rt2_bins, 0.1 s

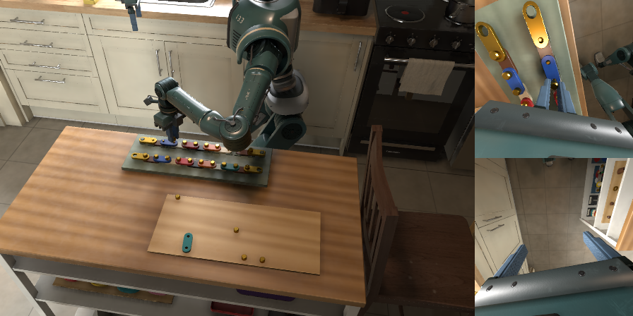R 525 -185 269, 0 0 -100, 0 100 0, 110. L 370 298 63, 0 1 -100, -67 -74 -1, 15. Base. Camera 192 1400 1043, -3 -71 -71, -100 5 0

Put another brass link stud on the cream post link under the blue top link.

0 128 128 128 128 128 128 0 128 128 126 128 128 128 255 128 128 128
